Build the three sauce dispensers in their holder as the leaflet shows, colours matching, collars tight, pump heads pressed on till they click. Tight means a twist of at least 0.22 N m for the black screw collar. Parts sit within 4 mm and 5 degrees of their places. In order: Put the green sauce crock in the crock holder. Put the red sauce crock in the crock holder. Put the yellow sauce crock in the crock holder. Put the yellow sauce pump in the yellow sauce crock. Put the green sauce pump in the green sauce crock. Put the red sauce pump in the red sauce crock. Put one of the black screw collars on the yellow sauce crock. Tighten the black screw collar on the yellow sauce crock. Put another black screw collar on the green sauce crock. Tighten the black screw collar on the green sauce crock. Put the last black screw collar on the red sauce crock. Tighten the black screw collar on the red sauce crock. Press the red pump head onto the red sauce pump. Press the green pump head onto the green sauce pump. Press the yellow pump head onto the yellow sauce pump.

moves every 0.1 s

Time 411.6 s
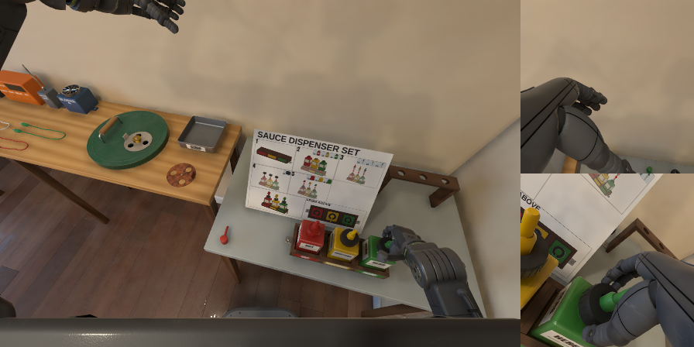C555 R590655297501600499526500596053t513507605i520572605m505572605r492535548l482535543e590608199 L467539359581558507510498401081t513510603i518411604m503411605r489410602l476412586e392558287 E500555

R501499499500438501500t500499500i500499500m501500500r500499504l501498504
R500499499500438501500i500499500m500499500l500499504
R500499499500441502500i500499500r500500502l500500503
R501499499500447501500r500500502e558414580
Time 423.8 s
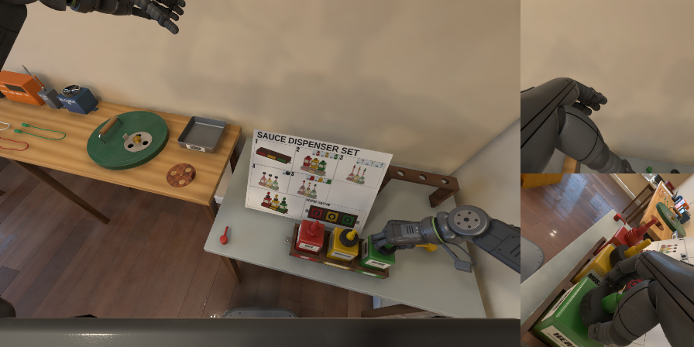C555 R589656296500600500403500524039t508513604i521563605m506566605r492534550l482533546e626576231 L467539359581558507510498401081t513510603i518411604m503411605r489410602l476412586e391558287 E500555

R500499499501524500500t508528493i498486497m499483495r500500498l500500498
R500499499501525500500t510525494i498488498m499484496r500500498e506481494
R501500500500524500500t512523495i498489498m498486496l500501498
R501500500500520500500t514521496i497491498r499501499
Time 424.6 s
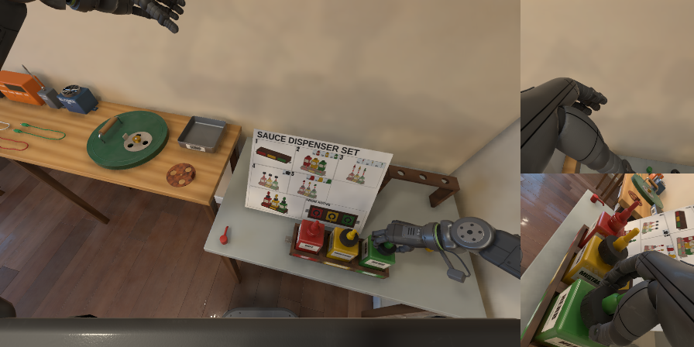C555 R589656296500600500411500545040t508512604i521563605m507567606r491535547l482535543e628571229 L467539359581558507510498401081t513510603i518411604m503411605r489410602l476412586e392558287 E500555

hold
Rt511519497i498491499m498487497
Rt507509499i499496499m499494499
Rt499500500i500500499m501500500
Rt500499500i500501500m500501500
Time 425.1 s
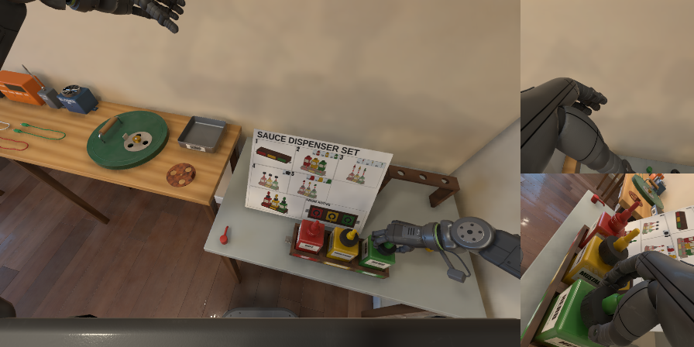C555 R589656296500600500411500545041t507511604i521564605m507567606r492536547l482535543e628571229 L467539359581558507510498401081t513510603i518411604m503411605r489410602l476412586e392558287 E500555

Rt500498500i500502500m500502500
Rt501498500i500502500m500502500
Rt501497500i500503500m500503500
R500499499t503496500i499506500m499504499r500498502l500499501
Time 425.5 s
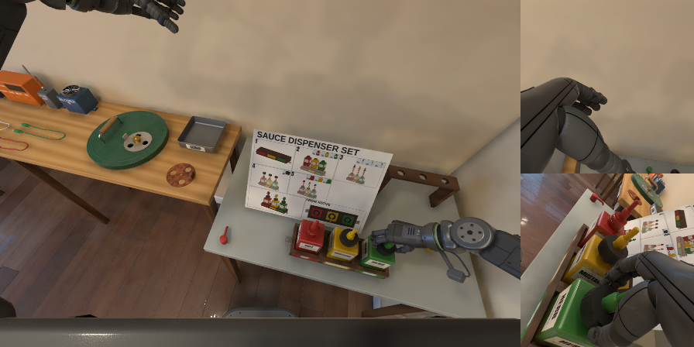C555 R589656296500600500411500546047t507509604i522567605m507570606r492536547l482535543e628571229 L467539359581558507510498401081t513510603i518411604m503411605r489410602l476412586e391558287 E500555

Rt504498500i498506500m499502499r500498505l500498505
Ri499503500m499500499r500500504l500499503
Rt503501500m499498500r500500503l500499502
Ri500499500r500500502l500500501
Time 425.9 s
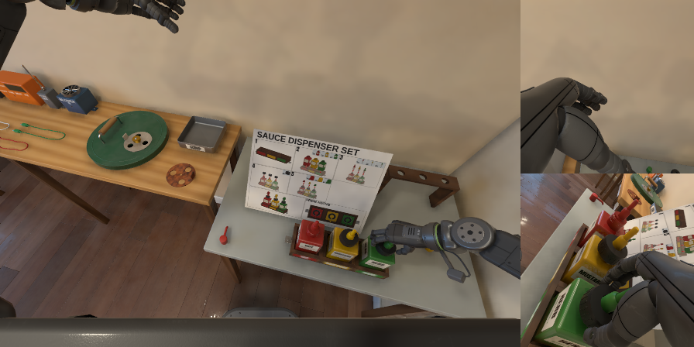C555 R589656296500600500411500546051t512507604i520571605m506571605r492534551l482533546e628570229 L467539359581558507510498401081t513510603i518411604m503411605r489410602l476412586e391558287 E500555

hold
Rr500500502l501500501
Rr500500502l501500501
Rl500500501
Rr500500502l500500501
R500498499t500497500i500503500m500503500l500500501
R500492499t500494500i500506500m500506500l500500501
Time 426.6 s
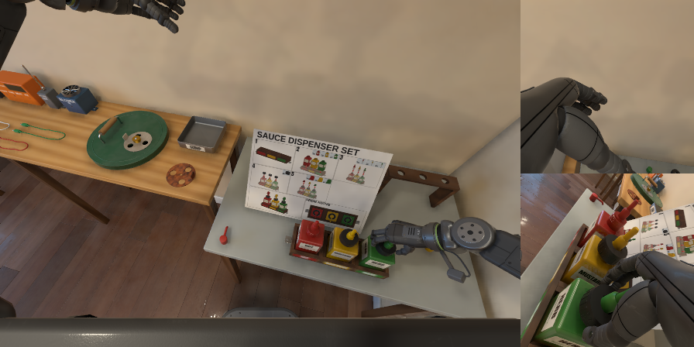C555 R589655296500600500411500546053t512507604i520572605m505572605r492534555l482533548e628570229 L467539359581558507510498401081t513510603i518411604m503411605r489410602l476412586e391558287 E500555

R499485497l500500501
R497477492502499500500l500500501e503484489
R496474484504498499500e497496470
R494476471507496497500e487511445
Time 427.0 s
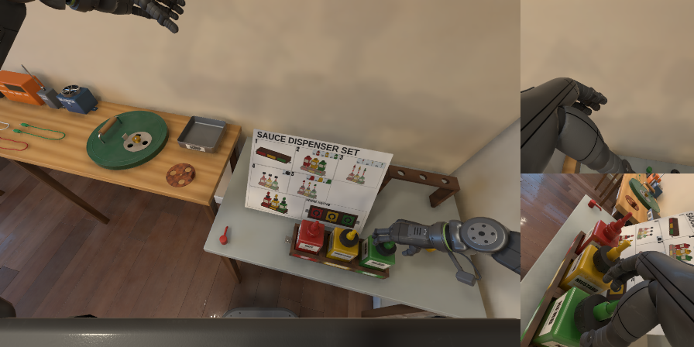C555 R588648293500600503411499545062t512502604i520577605m505576605r492534555l482533549e628566225 L467539359581558507510498401081t513510603i518411604m503411605r489410602l476412586e391558286 E500555

R492483459510495496500e474524427
R486495451513494494500e460532419
R477506452515493493500e447539421
R465514462517492492500e439543434
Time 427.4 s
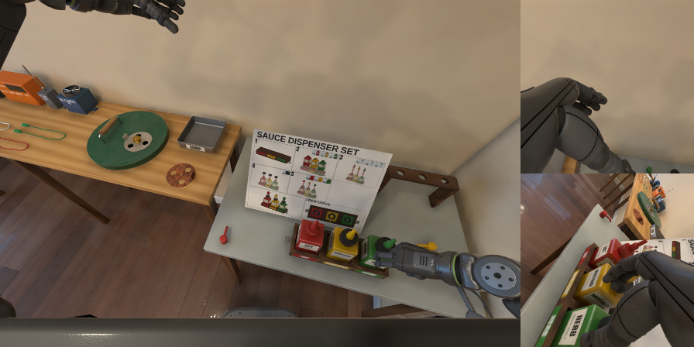C555 R583647280506598518408498538062t512502604i520577605m505576605r492534555l482533549e617576200 L467538359581558507510498401081t513510603i518411604m503411605r489410602l476412586e391558287 E500555

R454517477517492492500e442541452
R449516493516492493500e453536473
R450513503514493495500
R460509506511495496500
